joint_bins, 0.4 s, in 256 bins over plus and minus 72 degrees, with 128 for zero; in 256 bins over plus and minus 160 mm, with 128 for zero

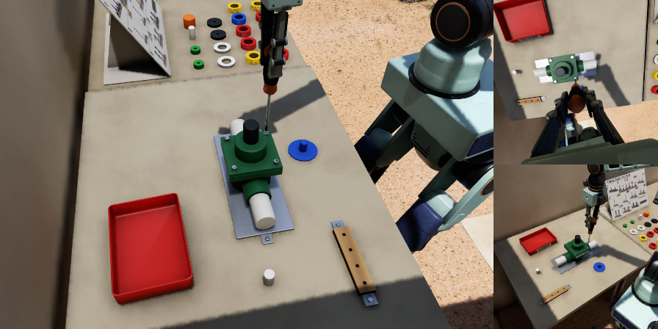R joints 80 18 82 111 -20 68 14, 417 -70 278, 0 0 -100, -9 -100 0, 32. Torso joints 346. Base. Camera 726 516 717, -27 -62 -74, -92 40 1

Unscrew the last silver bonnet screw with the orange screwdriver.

115 116 107 128 142 125 200 45 128 128 128 128
